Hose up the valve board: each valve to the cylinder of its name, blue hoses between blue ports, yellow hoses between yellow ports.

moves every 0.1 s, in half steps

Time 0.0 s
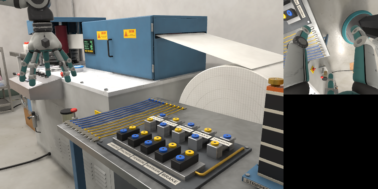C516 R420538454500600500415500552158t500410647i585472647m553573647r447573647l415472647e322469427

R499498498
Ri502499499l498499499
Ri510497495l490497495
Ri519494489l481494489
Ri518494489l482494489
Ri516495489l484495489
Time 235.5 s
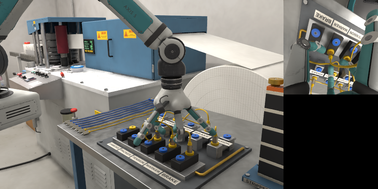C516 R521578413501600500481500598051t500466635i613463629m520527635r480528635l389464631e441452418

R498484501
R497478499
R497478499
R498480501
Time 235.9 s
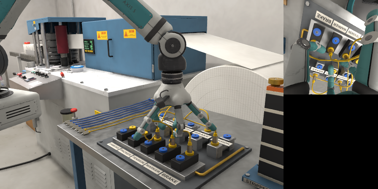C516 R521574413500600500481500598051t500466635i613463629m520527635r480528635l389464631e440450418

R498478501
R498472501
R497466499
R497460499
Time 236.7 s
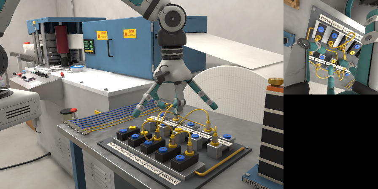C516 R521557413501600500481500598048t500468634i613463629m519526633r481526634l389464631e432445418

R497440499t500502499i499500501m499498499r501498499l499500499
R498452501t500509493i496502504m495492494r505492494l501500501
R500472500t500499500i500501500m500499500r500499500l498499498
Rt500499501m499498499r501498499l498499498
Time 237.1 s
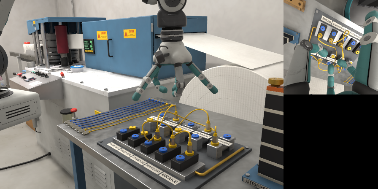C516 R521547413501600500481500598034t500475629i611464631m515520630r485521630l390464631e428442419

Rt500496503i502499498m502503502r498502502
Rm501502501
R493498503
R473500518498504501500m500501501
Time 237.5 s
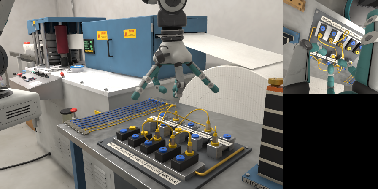C516 R521547413500600500481500598040t500471632i613463629m517523632r483522632l387463629e428442419

R448502537496510502500
R425502553496518500500
R410504564493526499500
R400504568493530499500
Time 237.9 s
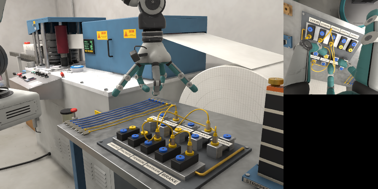C516 R506548424500600496494504600041t500471632i613463629m517523632r483522632l387463629e416436423

R401506569492534501500
R401506569493536503500
R403506569493538503500
R403506569491540504500
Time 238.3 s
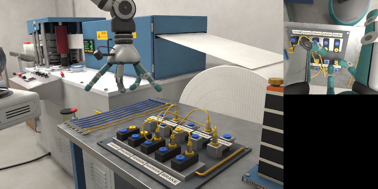C516 R484549439498599490521510597041t500471632i613463629m517523632r483522632l387463629e401432426

R401506569491542504500
R401506569492542506500
R403510569492540508500
R406516570494538507500
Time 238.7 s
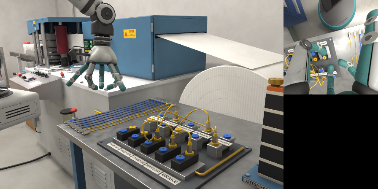C516 R462551454491598484550518585041t500471632i613463629m517523632r483522632l387463629e393431426

R408526566494536507500
R420548557495534509500
R437572546497530508500
R466592527498524505500
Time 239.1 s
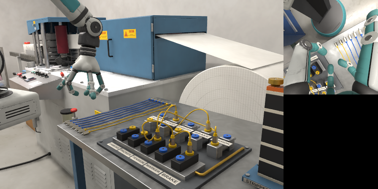C516 R443562467483597482569525568041t500471632i613463629m517523632r483522632l387463629e396432431

R490602508500518504500
R500596500
R501578497
R499556498
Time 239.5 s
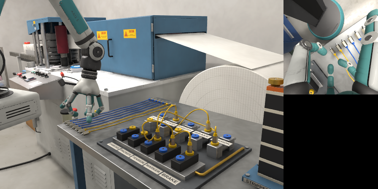C516 R442582468480596483574527562041t500471632i613463629m517523633r483522632l387463629e411437443

R499540498
R499520498
hold
hold
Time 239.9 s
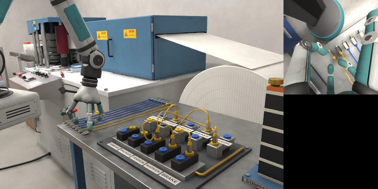C516 R442588468480596483574526562041t500471632i613463629m517523633r483522632l387463629e415440446

hold
hold
R502500499
R504500498
hold
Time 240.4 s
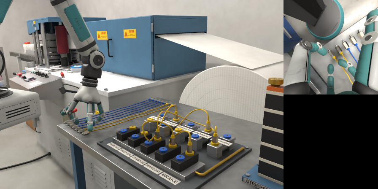C516 R442588468480597483574526562041t500471632i613463629m517523633r483522632l387463629e415440446

hold
hold
R503524497500498500500
R507546495
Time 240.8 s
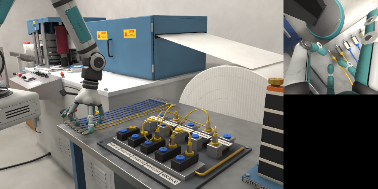C516 R443592467480596483573526563041t500471632i613463629m517523633r483522632l387463629e417441447

R505540496500498500500
R501524497
R499514498
R499508498t500502500m499499500r501499500
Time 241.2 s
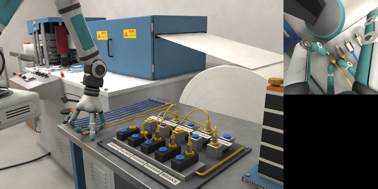C516 R443597467480596483573526564041t500471632i613463629m517523633r483522632l387463629e422444451

R499504498t500505500m497496500r503497500
R499502498t500505500
Rt500505500m497496500r503497500
R498502496t500504500m497496500r503496500
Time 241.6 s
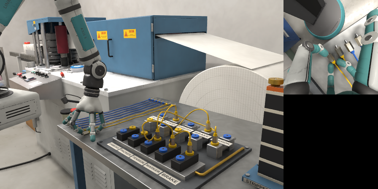C516 R443598467480597483573526564031t500477632i613463629m514520632r486519632l387463629e422445451

Rt500504500m497496500
R499500498t500504500m497496500r502496500
R499494498t500504500m497496500r503496500
R499484498t500504500m497496500r503496500
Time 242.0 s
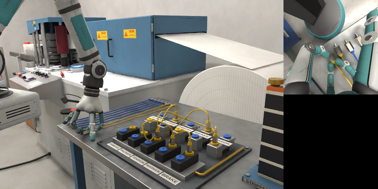C516 R443597467480597483573526564022t500481632i613463629m512516633r488515633l387463629e422445451

R499468498t500504500m499500500r500501500
R499456498t500501499i499500501m498498499r501499499
R499456498t500503497i496501504m497497497r503497497l502501502
R499464498t500504496i494502505m496495496r504495496l506502505
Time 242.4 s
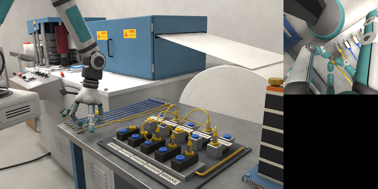C516 R443588467480597483573526564021t500483632i611463630m511515633r488515633l388463630e416440447

R499480498i494502505l507503506
Ri494502505l506502505
R502498499i494502505l506502505
Ri494502505l506502505
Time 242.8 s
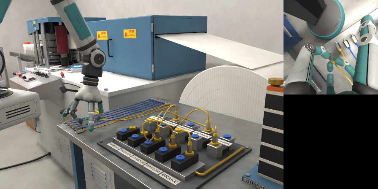C516 R443587467480597483573526564020t500483632i604466637m512515633r488514632l396466637e414439445

Ri494502504l506502504
Ri494502504r505498497l505502503
hold
Ri495502503m495496496l505501503
Ri495502503l506502503
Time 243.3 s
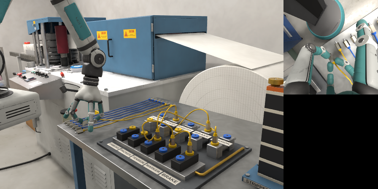C516 R443587467480597483573526564020t500483632i597468641m512514633r488514632l402468641e414439445

hold
hold
Ri498501501l504501502
R499496498
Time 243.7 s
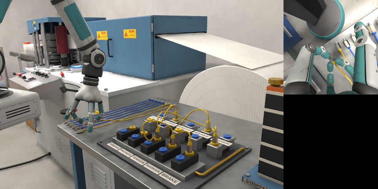C516 R443587467480597483573526564020t500483632i593470643m512514633r488514632l408470644e414439445

R507476495501498497500i498501501
R517450493504498494500i498501501m494496496r506497497
R528422488507496491500
R538400486510494487500
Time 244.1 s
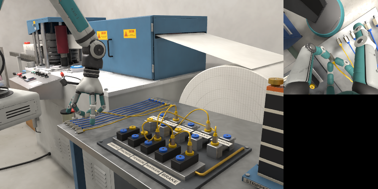C516 R447577466485598486572521566020t500483632i591471644m512514633r488514633l410471645e406435438

R548392484510492483500
R557394481514490481500
R571404477516490480500
R582414474517490478500
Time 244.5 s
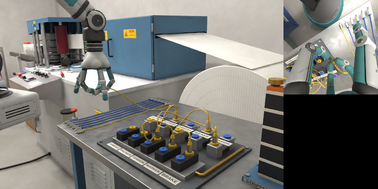C516 R460554463499600496569503572020t500483632i591471645m512514633r488514633l410471645e390431425

R594428472519488477500
R604442470520488476500
R612460466520490476500
R615476465520490476500
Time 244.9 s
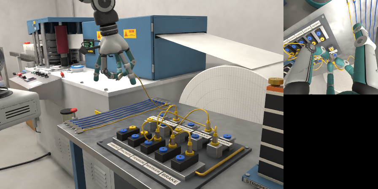C516 R483540457516598512561480576020t500483632i591471645m512514633r488514633l410471645e388430423

R619492463521490478500
R619502463521490478500
R618516466522492480500
R616528467520492481500
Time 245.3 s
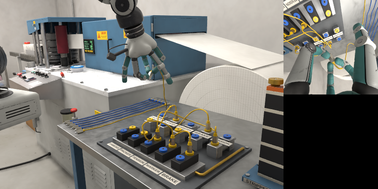C516 R510540449529591530551459576020t500483632i591471645m512514633r488514633l410471645e404433423

R604548470519492483500
R587566475518494486500
R558578482514496488500
R528578490510498492500
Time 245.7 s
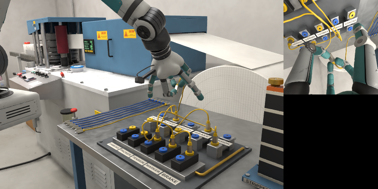C516 R530553444536583543542445572020t500483632i591471645m512514633r488514633l410471645e425441420

R510564498507498495500
R501548502503500497500i499500500m493497495r507497496
R496526502
hold
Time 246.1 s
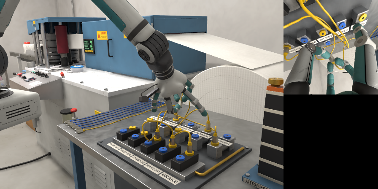C516 R532564443538581545540442570020t500483632i590471645m512515633r488515633l410471645e432445419

hold
hold
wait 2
R496498502
hold
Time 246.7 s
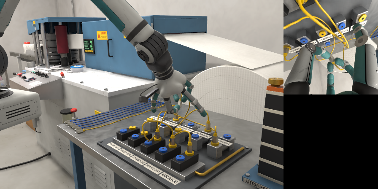C516 R531564444538581545540442570020t500483632i590471645m512515632r488515633l410471645e432445419

hold
R498498501
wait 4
R497516499
R496538500502498499500i499500500m493497497
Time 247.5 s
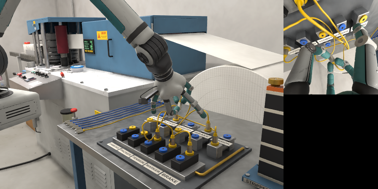C516 R531567444538581545540441570020t500483632i590471645m512515632r488515633l410471645e433445419

R497554499
R497558499
R497550499
R497536499
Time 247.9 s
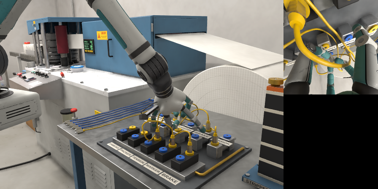C516 R531579444538580546540441570020t500483632i589471645m511515633r488515633l410471645e440451418

R497522499
R497512499t500503498r507497495
R497506497
R497504497
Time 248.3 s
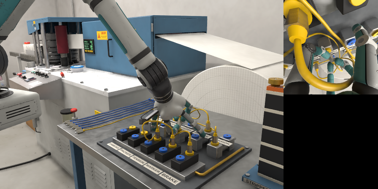C516 R531582443538580546540441570020t500483632i589471645m511515633r488515633l410471645e442453418

R495504498
R495504498
R496504495t500504498m496495496r504495497
hold
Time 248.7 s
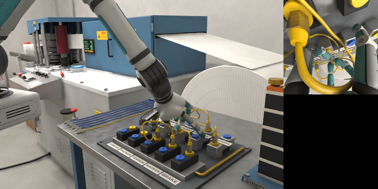C516 R531582443538580546539441570021t500484631i589471645m511516634r488516633l410471645e443453418

R493504494
Rr505494496
R493502494
R492502492
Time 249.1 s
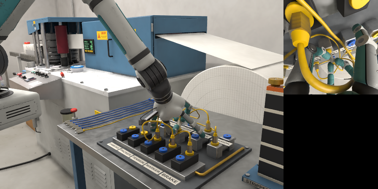C516 R531582443538580546539441570021t500485632i589471645m512516634r488516634l410471645e443453418

R492500492499502503500
R492500492495502504500
R492500492492500506500
R493500494488500507500
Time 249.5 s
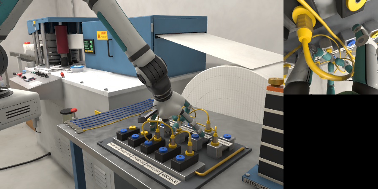C516 R530581442536583543541445572019t500487630i589471645m512516634r488516634l411471645e441452418

R496500495488500507500
Rm495494496
R497504497496500502500
hold
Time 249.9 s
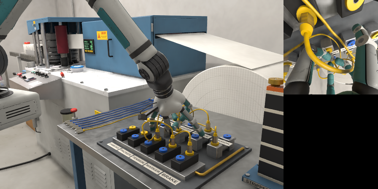C516 R530580442534586539542449575018t500487630i589471645m512515633r488515633l411471645e441451419

hold
R499498498500500500500
hold
hold
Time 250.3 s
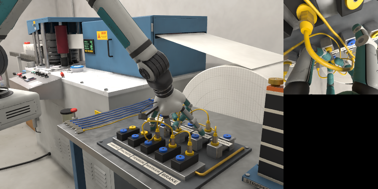C516 R530580442534585539542449575015t500487630i589471645m512513632r489513632l411471645e440451420

R497502499
hold
hold
hold
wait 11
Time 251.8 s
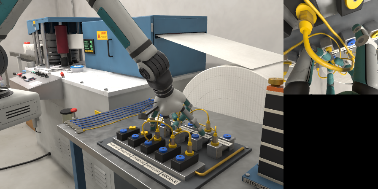C516 R530580442534585539542449575015t500487630i589471645m512513632r489513632l411471645e440451420

hold
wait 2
R494506496492500506500t500503498i501500500m494495496r505495496l499500500
R493508494485502511500t500504497m493494495r506494495l500500499
R495506498481500517500m493493494l501500500
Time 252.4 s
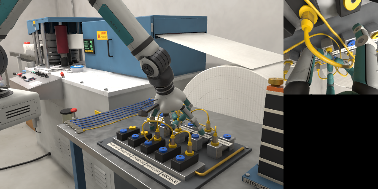C516 R530580442530590533545456578013t500490628i590471645m511513632r488513632l411471645e440450421

R498504501479498522500l501500500
R500504500477498523500i499500500
R499502498477498523500m495496497r506496497
R498500496479498522500t500498502i501499499m496499499r504499499l498500499
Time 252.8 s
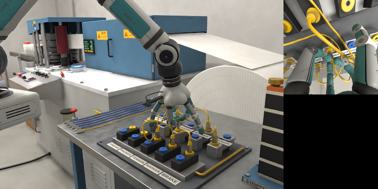C516 R530579442514597518549477584010t500490628i589471645m510510630r490510630l411471645e442452425

R498502496479498522500t500496503i505498498m498501501r502501501l495499498
R498502496480498519500i509497496r501502501l491497495
R498502496478500516500t500498502i510497495m498500501r502500501l490497495
R497502497484502509500t500501500i507498496m497499500
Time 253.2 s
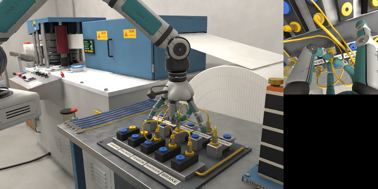C516 R530579441502600503550496587011t500487630i598468641m509510630r491511630l402468640e446456429

R497504499493500503500r502499500
R497504497t500502499i501500499m497499500r503499500l500500499
Rt500502499i499501501m498499500r503499500l501500500
Rt500503498i498501501m497498499r503498499l502500501
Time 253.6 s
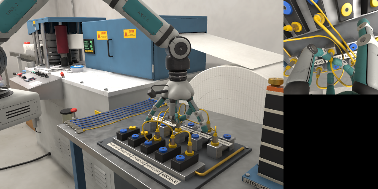C516 R530579441502600502550498587009t500488630i600468640m508509629r492510630l401468639e447457429

Ri497501502l503501502
R497504497499500503500t500504498i499500501r503497499l501500501
R496504500497500503500t500505497i501500499m496497498r503497498
Rl498500499
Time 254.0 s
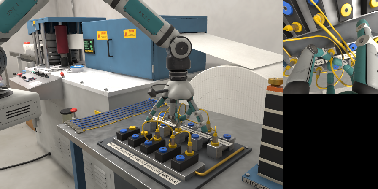C516 R530579441500600501550499587008t500488630i598468641m508509630r492510630l402468640e447457430

R496508500498500501500t500506496m495496497r504496497
R496512500t500506495i501499499r504495497
R495518498t500507495m495495497
R495522498l501500500
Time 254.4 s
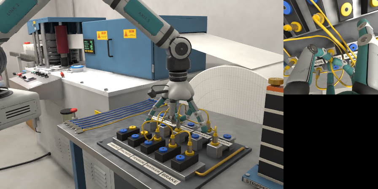C516 R530580441501600500550499587008t500488631i599468640m508509629r492509629l401468640e447458430

R492526497t500508494i499500501m495495497r505494497
R492526497
R492530497t500509493i498501501m494494496r506494496l501500501
R494530496
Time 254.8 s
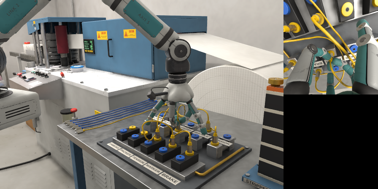C516 R530581441501600500550499587008t500487631i598468641m508509629r492509629l402468640e448458430

R495524498t500510492i498501501m494494496r506493496l502501501
hold
Rt500511491i498501501m493493495r507493495l503501501
hold
R495516498t500512490i497501502m493492494r507492494l502500501
R496506500500500500500
